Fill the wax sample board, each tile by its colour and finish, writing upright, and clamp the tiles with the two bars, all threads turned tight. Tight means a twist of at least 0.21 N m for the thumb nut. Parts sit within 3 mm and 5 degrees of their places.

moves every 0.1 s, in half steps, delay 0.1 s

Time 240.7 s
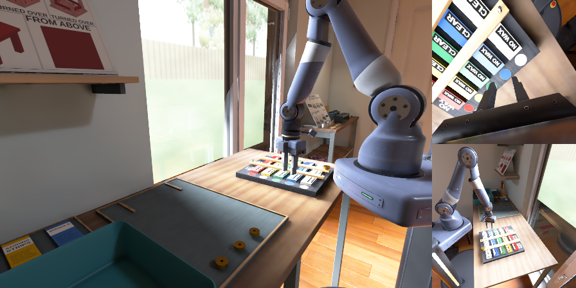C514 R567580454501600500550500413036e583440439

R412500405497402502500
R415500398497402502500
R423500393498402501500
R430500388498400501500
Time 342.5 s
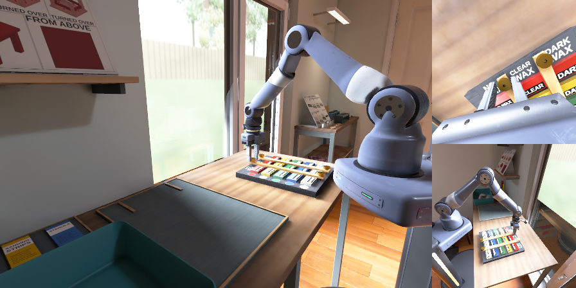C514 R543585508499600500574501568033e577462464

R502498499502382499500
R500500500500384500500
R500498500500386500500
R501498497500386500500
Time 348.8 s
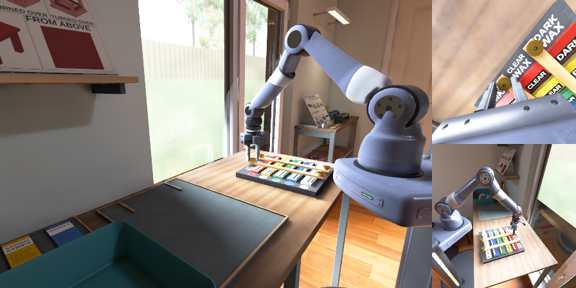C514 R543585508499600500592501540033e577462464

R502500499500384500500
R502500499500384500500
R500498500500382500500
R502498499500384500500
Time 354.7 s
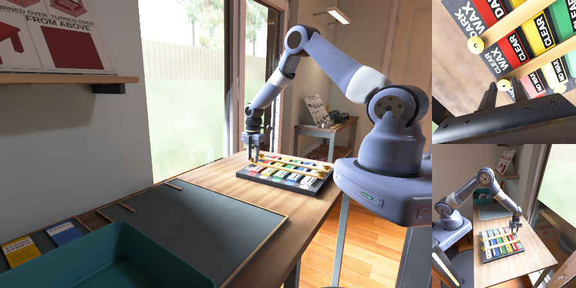C514 R543585508499600500569500428033e577462464

R502498499501382502500
R502498499500382500500
R502500499502384499500
R499500498502386499500
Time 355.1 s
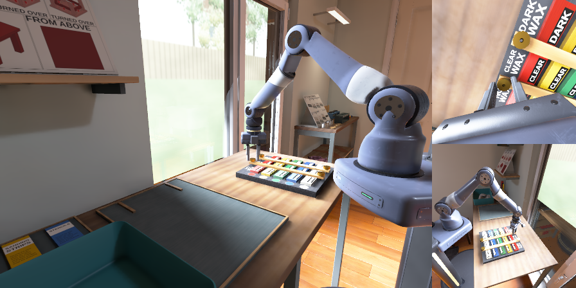C514 R543585509499600500598501519033e577462464

R501498497500384500500
R502498499500384500500
R502500499500384500500
R500500500500384500500
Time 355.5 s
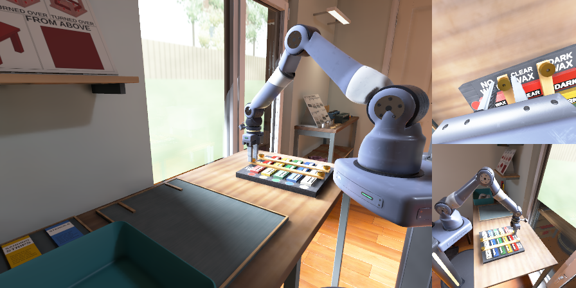C514 R543585508499600500557500582033e577462464

R500498500500382500500
R502498499500382500500
R501498497501382502500
R501498497501386502500
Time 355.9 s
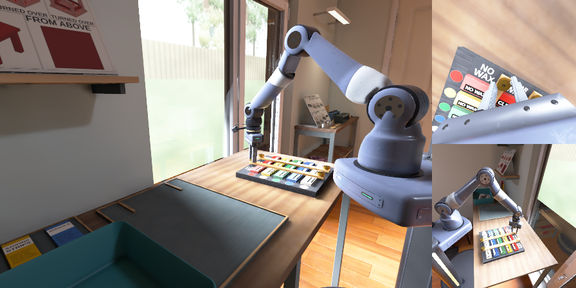C514 R543585509499600500473500596033e577463465

R502498499502384499500
R502500499502382499500
R500500500500388500500
R502500499500408500500
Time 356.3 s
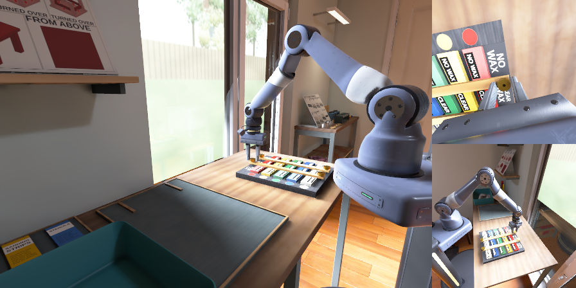C514 R543585508500600500409500541033e577462464

R502498499500436500482
R502498499501464502500
hold
R502498499500500500500
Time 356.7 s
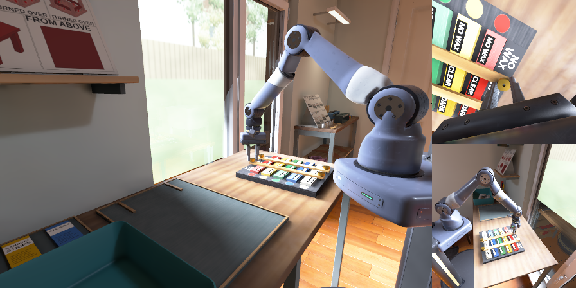C514 R543585508499600500400499490027e577462464

hold
hold
R501500497500548500500
R501500497500598500500
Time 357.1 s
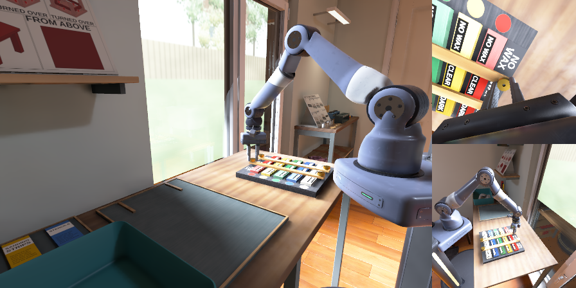C514 R543585509499600500400499490026e577462464

R501500497500616500500
R501500497500614500500
R501500497498616501500
R501500497498616501500
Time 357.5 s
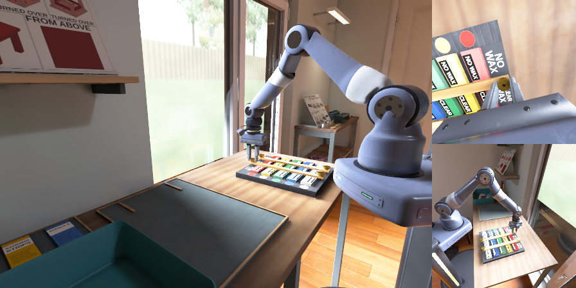C514 R543585508499600500424499565025e577462464

R499500498500616500500
R500500500500614500500
R500500500498616501500
R500500500498616501500
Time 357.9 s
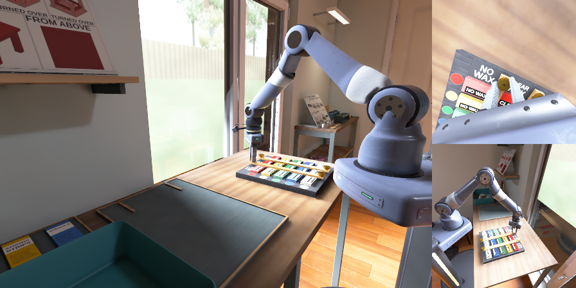C514 R543585508500600500501500600025e577462464

R500500500498616501500
R500500500498616501500
R500500500500616500500
R500500500500618500500
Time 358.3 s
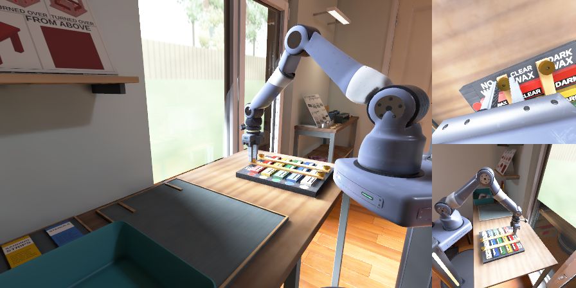C514 R543585508500600500577500564025e577462464

R500500500500618500500
R500500500500618500500
R500500500500616500500
R500500500500616500500
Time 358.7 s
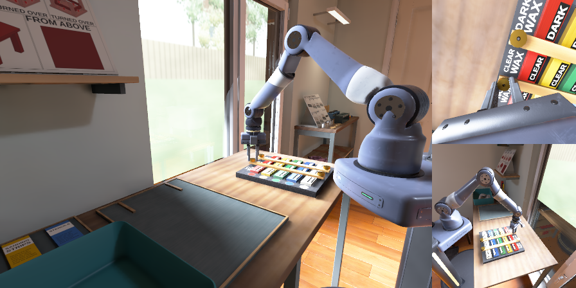C514 R543585508500600500598500480025e577463464

R502500499500618500500
R502500499500616500500
R502500499500616500500
R502500499500616500500
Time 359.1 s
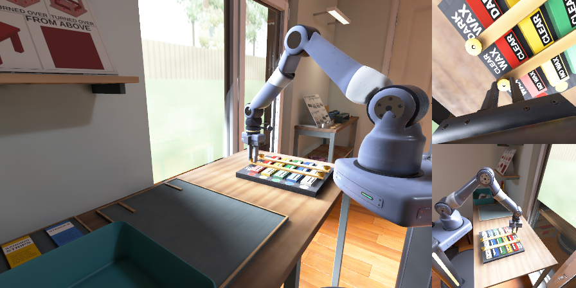C514 R543586508500600500547500412025e577463464

R502500499500618500500
R502500499500610500500
R502500499500592500500
R502500499500566500510
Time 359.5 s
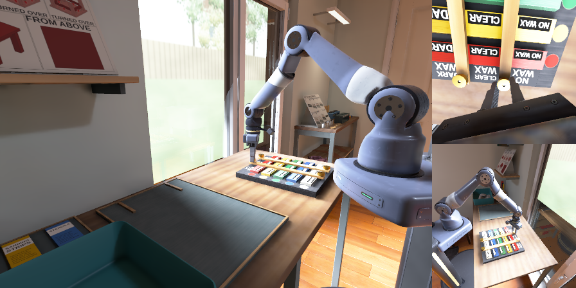C514 R543586508500600500464500407025e577463465

R502500499500536500508
hold
hold
hold
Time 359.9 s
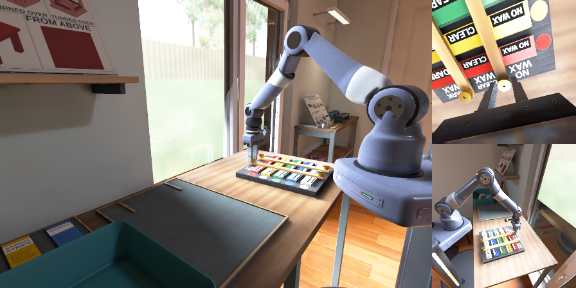C514 R543586508500600500436500423033e577463465

hold
R499498498500452500500
R500498500501402502500
R502498499501386502500
R502498499500384500500
